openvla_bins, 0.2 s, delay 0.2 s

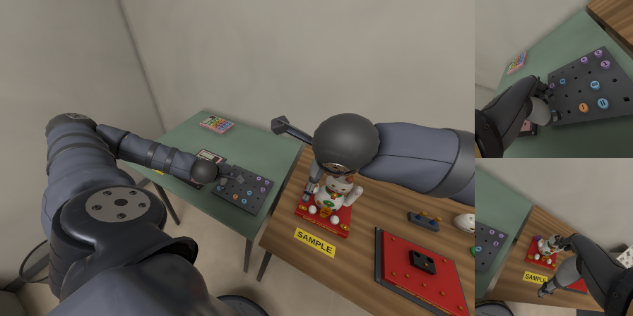R 195 60 415, 0 72 69, 67 -51 53, 96, tips 15 -12 123, 21 106 124, 4 106 125, -13 107 122, -28 104 102. L -48 105 680, 1 70 71, -27 69 -67, 12, tips 15 -27 125, 15 -66 126, 6 -43 74, -10 -40 66, -21 -39 60. Base. Camera 601, 0 -72 -69

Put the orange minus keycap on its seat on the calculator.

128 128 128 128 128 128 255 128 128 128 128 128 128 128 128 128 128 128 128 128 128 128 137 138 127 129 98 99 32 128 128 128 128 128 128 128 128 128 128 128 128 128 128 128 128 128 128
